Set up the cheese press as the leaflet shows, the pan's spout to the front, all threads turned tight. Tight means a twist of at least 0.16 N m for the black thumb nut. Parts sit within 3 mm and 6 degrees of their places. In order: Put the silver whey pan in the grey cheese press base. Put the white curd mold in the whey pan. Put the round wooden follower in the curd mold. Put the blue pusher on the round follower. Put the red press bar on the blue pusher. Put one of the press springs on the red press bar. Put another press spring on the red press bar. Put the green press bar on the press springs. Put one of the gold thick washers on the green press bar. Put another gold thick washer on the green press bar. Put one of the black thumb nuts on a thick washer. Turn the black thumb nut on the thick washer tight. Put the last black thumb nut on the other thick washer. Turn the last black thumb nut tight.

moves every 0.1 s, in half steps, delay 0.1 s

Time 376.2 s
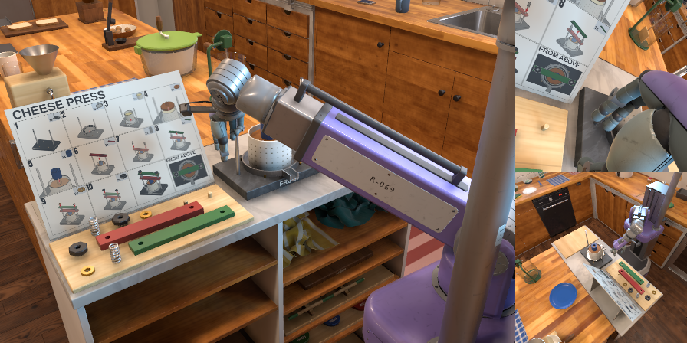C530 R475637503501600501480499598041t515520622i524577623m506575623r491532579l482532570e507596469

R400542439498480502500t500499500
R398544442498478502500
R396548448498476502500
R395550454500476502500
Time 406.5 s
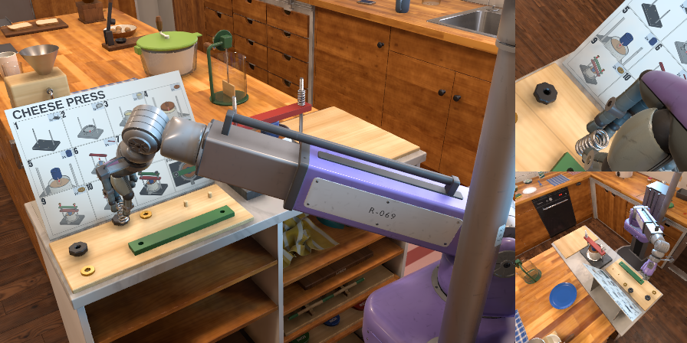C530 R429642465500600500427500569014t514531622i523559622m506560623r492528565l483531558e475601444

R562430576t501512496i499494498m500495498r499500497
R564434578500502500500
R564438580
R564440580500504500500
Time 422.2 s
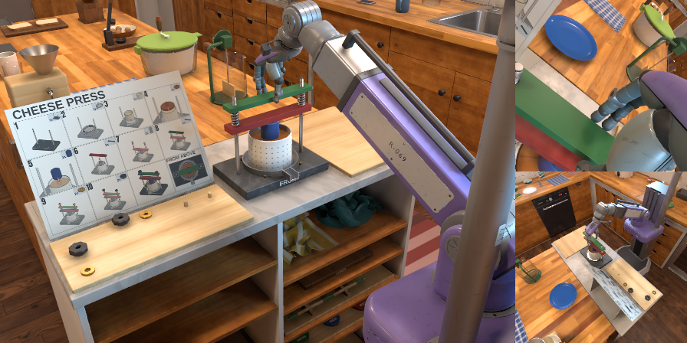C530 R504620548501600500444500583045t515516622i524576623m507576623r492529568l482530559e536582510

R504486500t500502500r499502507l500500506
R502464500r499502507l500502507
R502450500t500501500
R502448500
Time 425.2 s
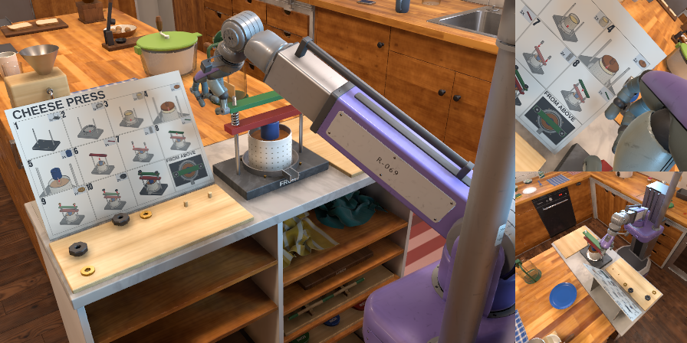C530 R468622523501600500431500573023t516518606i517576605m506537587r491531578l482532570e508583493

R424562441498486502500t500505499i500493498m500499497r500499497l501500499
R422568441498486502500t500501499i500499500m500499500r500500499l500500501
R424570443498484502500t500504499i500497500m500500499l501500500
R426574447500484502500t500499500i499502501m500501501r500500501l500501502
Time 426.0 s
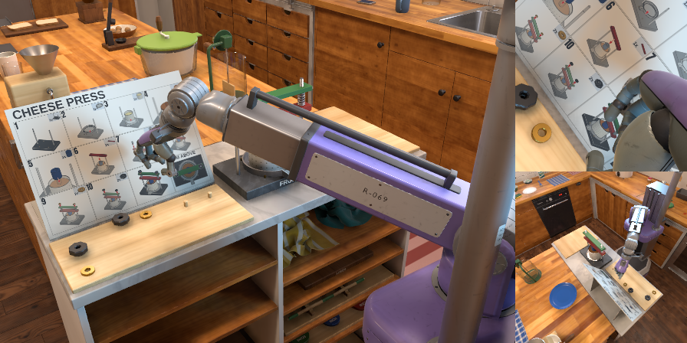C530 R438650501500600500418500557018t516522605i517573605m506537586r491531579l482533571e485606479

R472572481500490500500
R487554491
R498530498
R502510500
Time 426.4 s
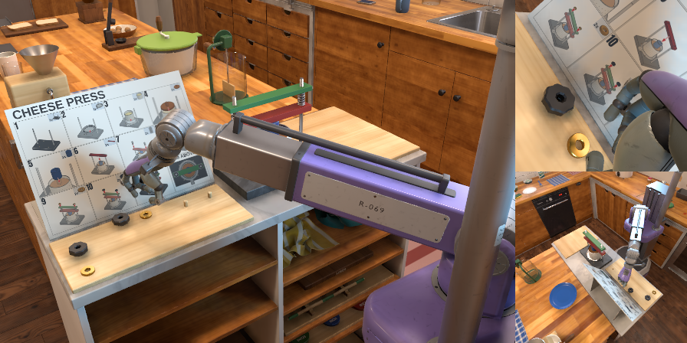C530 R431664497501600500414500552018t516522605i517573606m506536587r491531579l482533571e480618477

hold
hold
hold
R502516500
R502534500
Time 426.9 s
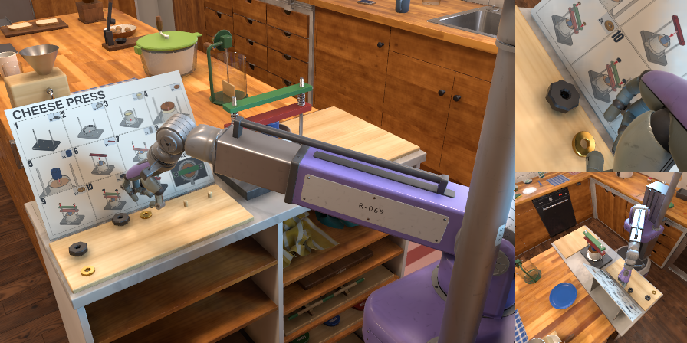C530 R431666497500600500414500552018t516522605i517573606m506536587r491531579l482533571e480619477

R502540500
R502528500
R502516500
hold
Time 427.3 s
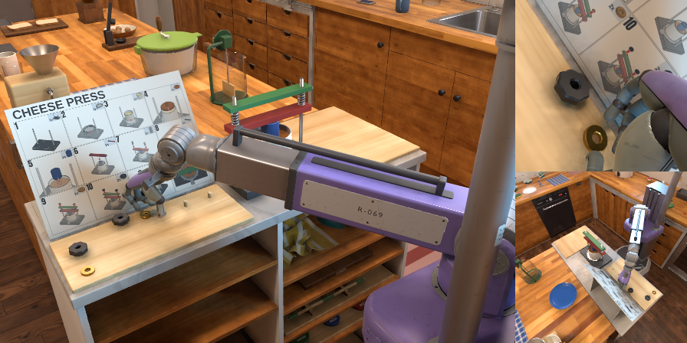C530 R431673497500600500414500552018t516522605i517573606m506536587r491531579l482533571e480625476

hold
Rt500501499i500498499
Rt501505499i501495500
hold
Rt501504500i501495500
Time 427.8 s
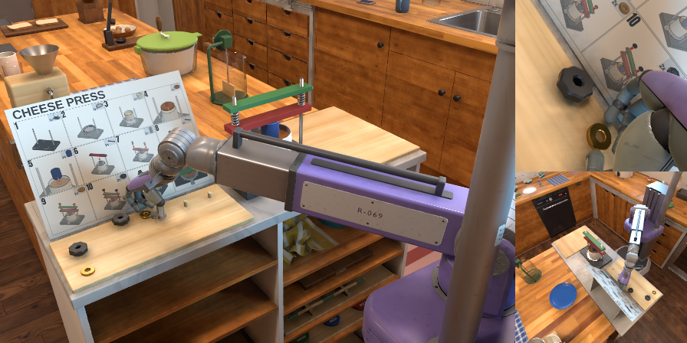C530 R431673497500600500414500552016t517523604i517572605m506536587r491531579l482533571e480626476

Rt500502500i500495499
Rt500502500i500495499
Rt500502500i500495499
Rt500499500i500499500
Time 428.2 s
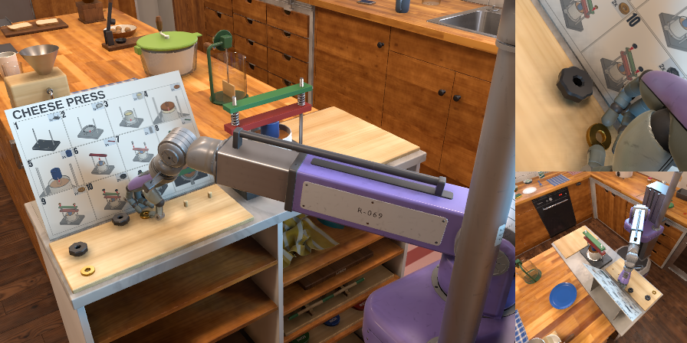C530 R431673497500600500414500552009t517527604i518566605m506536587r491531579l482533571e480626476

Rt500501499i500498499m500499498r500500498l501500499
Rt500503498i500497498m500498496r500499496l501499496
Rm500498496l502499496
Rt501505499i501496499m500498496r500499496l502499496
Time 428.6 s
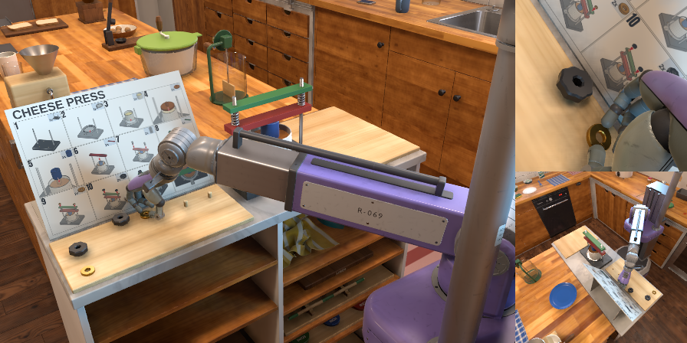C530 R431673497500600500414500552007t517528604i518564604m506535585r491531577l482532569e480626476

Rt500504499m500498496r500499496l502499496
Rm500498496r500499496l501499496
Rm500499496r500499496l501499496
Rm500499496r500499496l501500497
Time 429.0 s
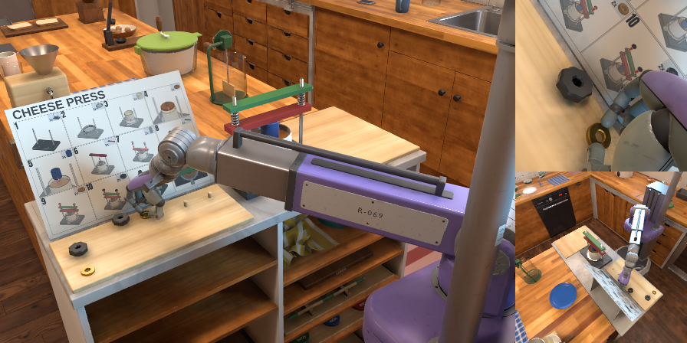C530 R431673497500600500414500552005t518529605i518564605m506533580r492530573l483531564e480626476

Rm500499496r500499496l500500497
Rm500499496r500499496
R502498500
R502496500m500500498r500500497l500501499
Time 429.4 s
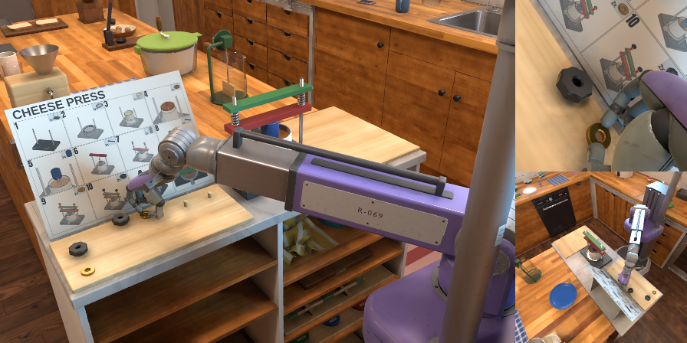C530 R431673497500600500414500552004t518529605i518564605m507532575r492529569l483530559e480626476

R502492500
R502490500m500501498r500500497
R502490500
R502490500
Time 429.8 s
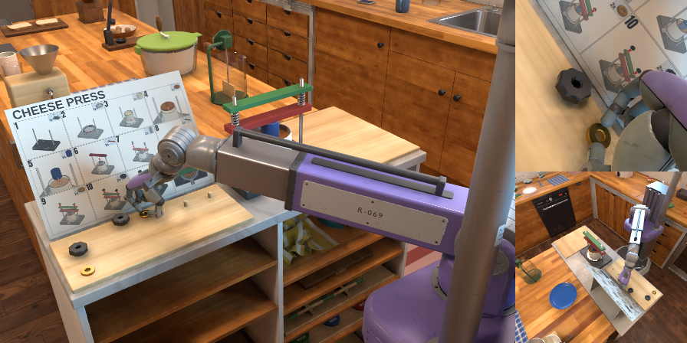C530 R431672497500600500414500552004t518529605i518565605m507532573r492529567l483531558e480625476

R504480502
R504464502
R506440503500502500500
R511412507500504502500
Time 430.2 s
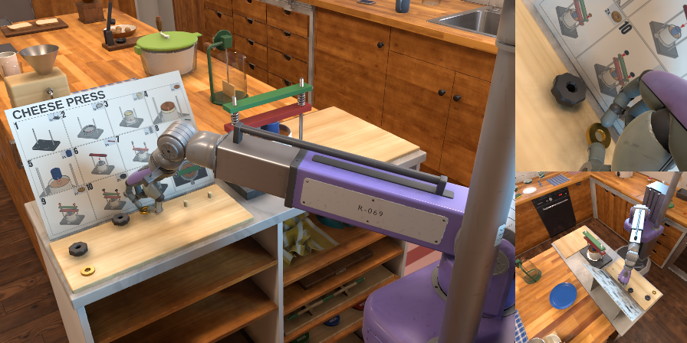C530 R431669497500600500414500552005t518529605i518565605m507532572r492528566l483531558e480622477

R524394516500506500500
R537386525500510500500
R549390533500512500500
R560396540500512500500
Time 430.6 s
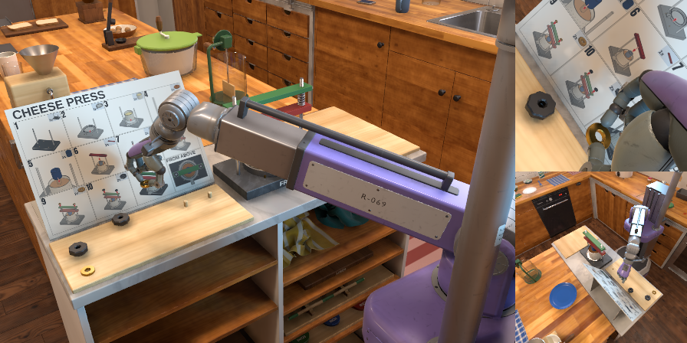C530 R434650499500600500417500555005t518529605i518565605m507532572r492528566l483531558e483606478

R571404545500514500500
R577412553500514500500
R584420556500514500500
R586426560500514498500
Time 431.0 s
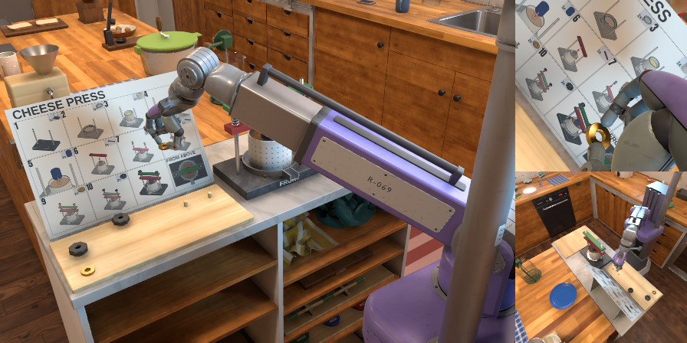C530 R447632508499600500422499562005t518529605i518565605m507532572r492528566l483531558e493591483

R590434561500516498500
R593440563500516498500i500494497r500501498
R597444565500516500500
R597448567500516500500
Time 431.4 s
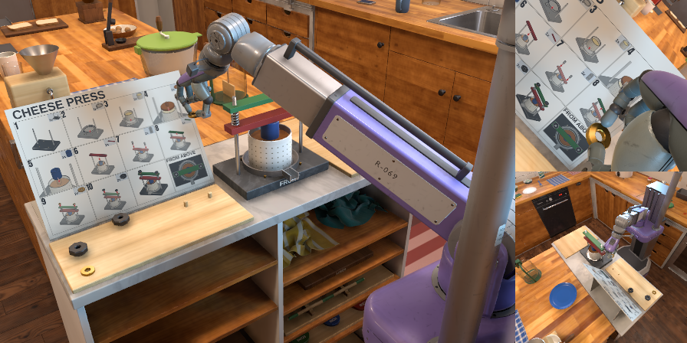C530 R464619519500600500429500570004t518529605i518565605m507532572r492528566l483531558e505580491

R599454569500516500500
R601460568500516498500
R601464568502516498500
R601470568502516498500
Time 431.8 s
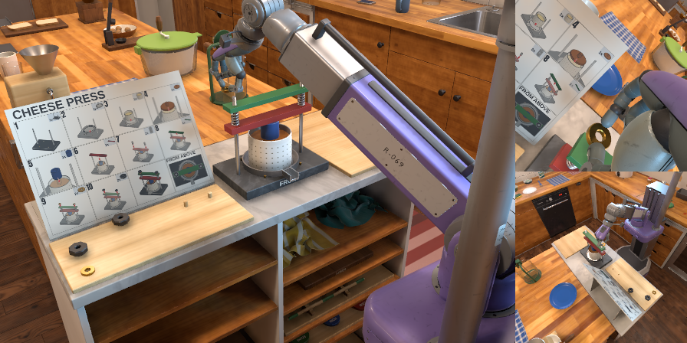C530 R483609532499600499436500577004t518529605i518564605m507532572r492529565l483531558e520573500

R604476572502518500500
R606482572500518500500
R606488572500518498500
R608496572500518498500
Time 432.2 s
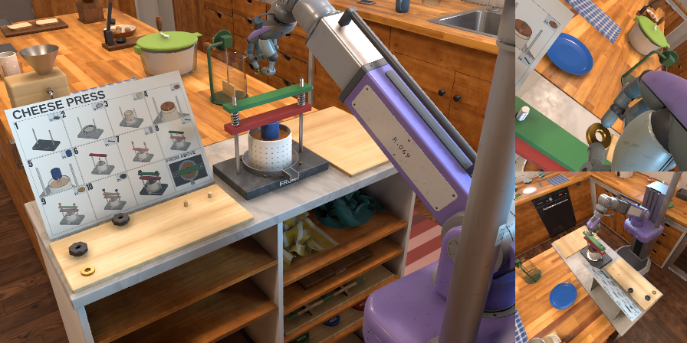C530 R502605546499600500445500584004t518529605i518564605m507532572r492529565l483531558e534569509

R599510569502518498500
R588528560502516500500
R564542542502514500500
R536548523
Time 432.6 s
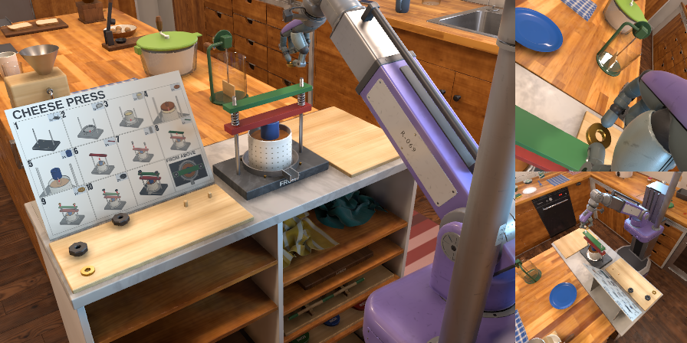C530 R521606559499600500455500589004t518529605i518564605m507532572r492529565l483531558e548570518

R513538507
R502520502
Rt498502498i501494497
hold
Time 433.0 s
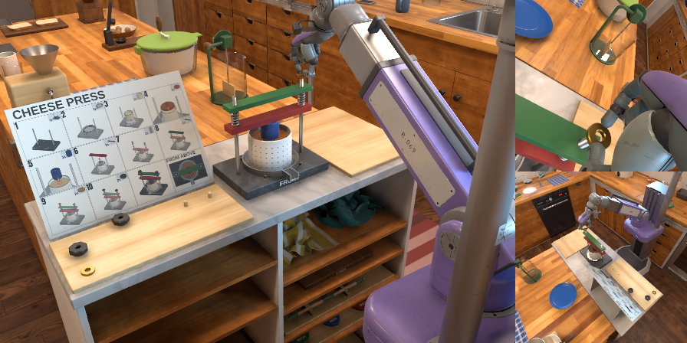C530 R526614562499600500459500591004t518529605i518564605m507532572r492529565l483531558e551577519

hold
hold
hold
R502500500
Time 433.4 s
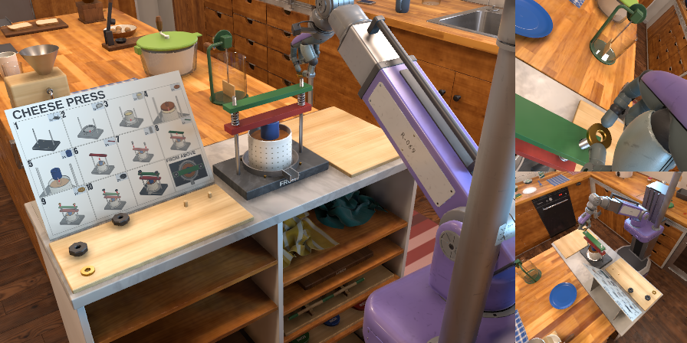C530 R525614562499600500459500591005t517529605i518565605m507532572r492529565l483531558e551577519

R502504498
R502506498
R502506498
R502504500
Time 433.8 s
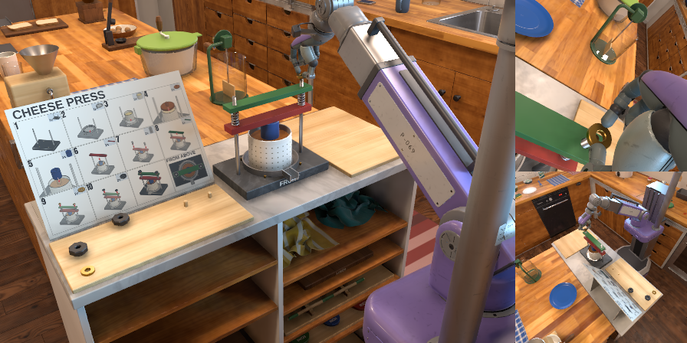C530 R525615561500600500459500591005t517529605i518565605m507532572r492529565l483531558e551578519

R502502500
R502502500
hold
R502502500
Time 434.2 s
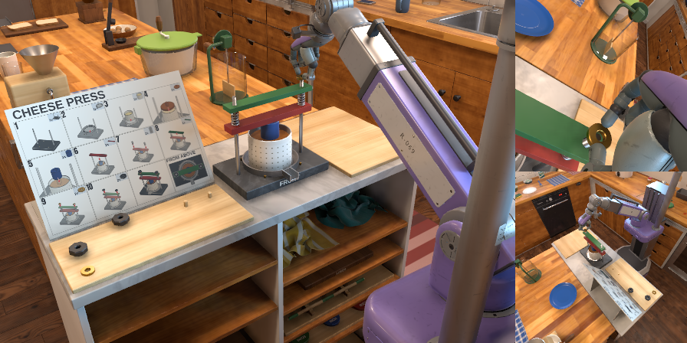C530 R525616561499600500459500591005t517529605i518565605m507532572r492529565l483531558e551579519

R502506500
R502508500
R502510500
R502510500
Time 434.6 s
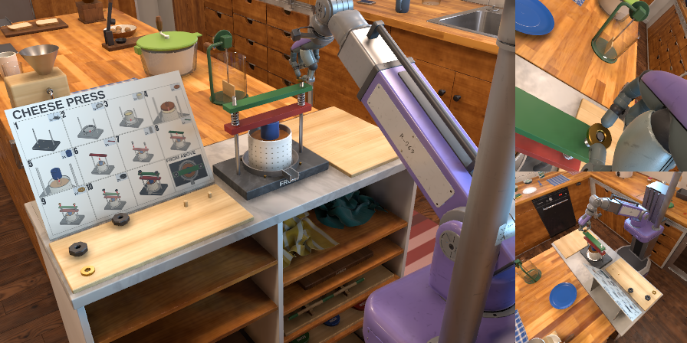C530 R525617562499600500459500591005t517529605i518565605m507532572r492529565l483531558e551580519

R502512500
R502512500
R502510500
R502508500
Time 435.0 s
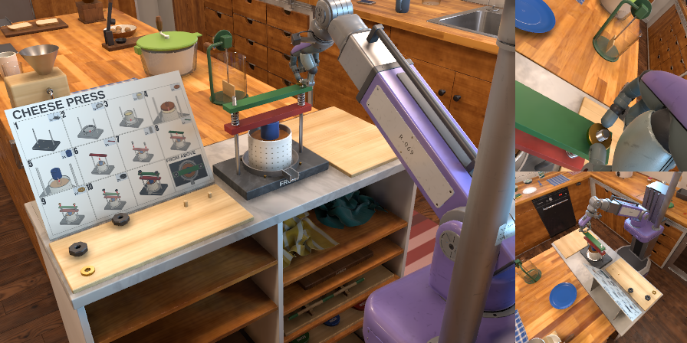C530 R525620562500600500459500591005t517529605i518565605m507532572r492529565l483531558e551582519

hold
hold
hold
Rt500501499i501497499
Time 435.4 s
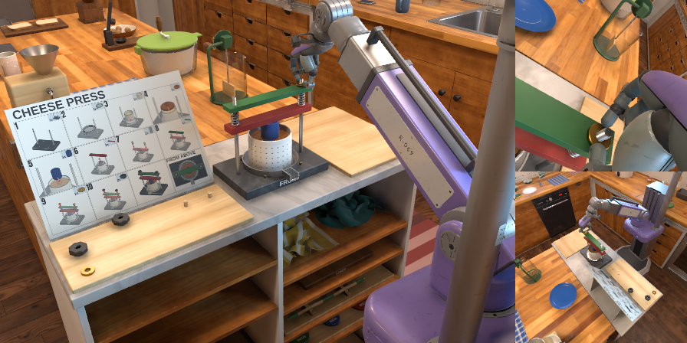C530 R525621562499600500459500591005t517529605i518564605m507532572r492529565l483531558e551583519

Rt501500500i500500499r500500501l500500501
Rt500499500i500501500r500500501l500500501
Rr500500499l500500499
Rt499498500i499502501m500500501r500500499l500500501
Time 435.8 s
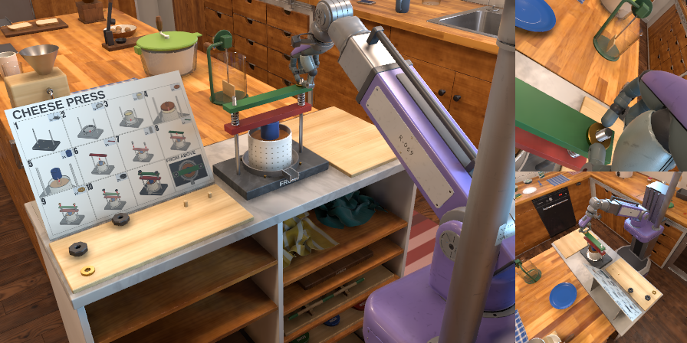C530 R525621562499600500459500591005t517529605i518565605m507532572r492529566l483531558e551583519

Rt499497500i499504501m500501504r500500502l500500502
Rt500494500i499507500m500501507r500500504l500501504
Ri499506500m500502507r500500505l500500507
Rm500502508r500500505l500500505
Ri500502500m500502507r500500505l500500506
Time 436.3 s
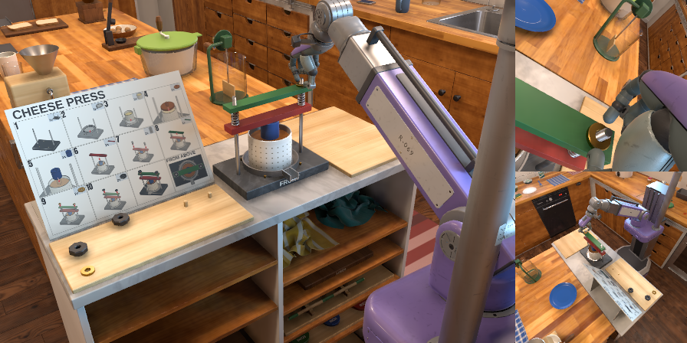C530 R525621562499600500459500591015t517523605i517571605m507534578r492529570l482532562e551583519

R502486498m500501503r499501503l500500505
R502464500m500501503r499501503l500500504
R495446492500498500500m500501503l500501504
R482440480500494500500r500501502
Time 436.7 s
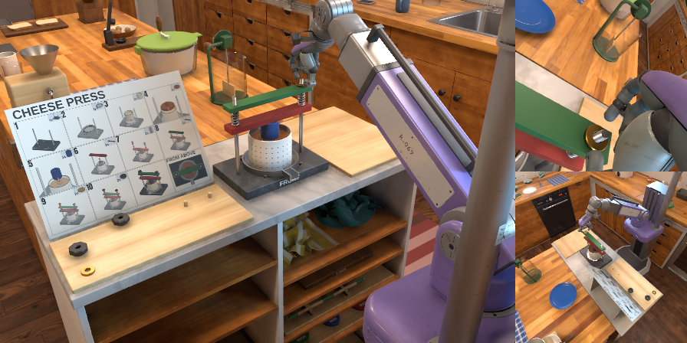C530 R525618561499600500459499591017t517522605i517573605m507535584r492530575l482531568e551580519

R460448456500488500500r500501502
R437464434500482500500r500501501
R422482419500478500500
R415496412498478500500
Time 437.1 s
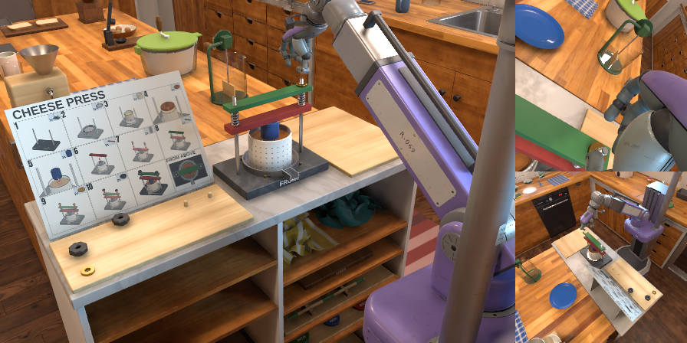C530 R518608554500600501452499588018t517522605i517574605m507536587r491531578l482532570e546572514

R415506412498480502500
R415512412498482502500
R415518414500482502500
R415522414500482500500
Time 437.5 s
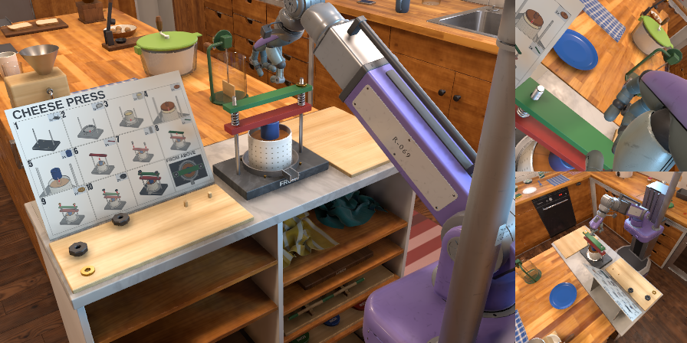C530 R501609537500600500441499581018t517522605i517574605m507536587r491531578l482532570e535573502

R417526414498482500500
R417528414498482500500
R417530416498482502500
R415532416498484502500
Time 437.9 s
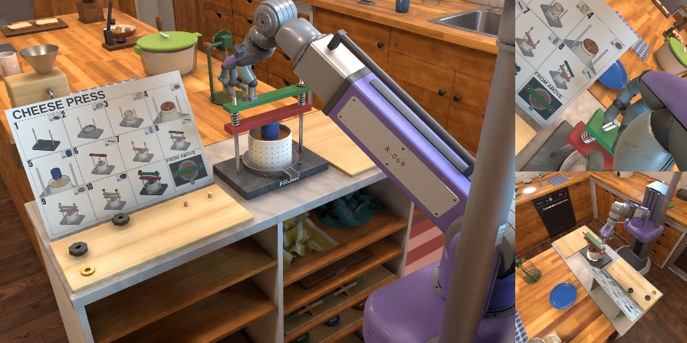C530 R484614521500600500432500573018t517522605i517574605m507536587r491531578l482532570e523577490

R418536418498484502500
R418536418500484502500
R420538417500484502500
R420540417498484500500
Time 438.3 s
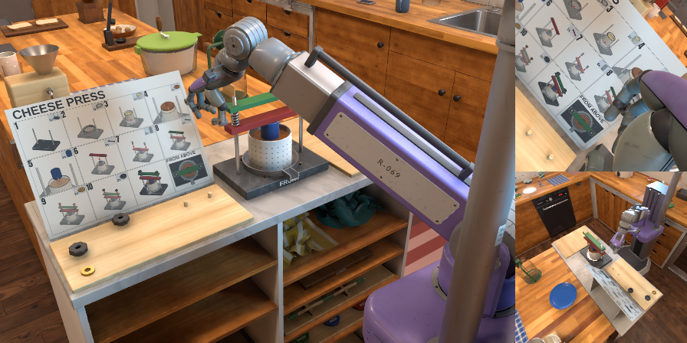C530 R468621505500600500424500565018t517522605i517574605m507536587r491531578l482532570e511583479

R420542417498484500500
R420542419498486502500
R420544419498486502500
R420544421498486502500
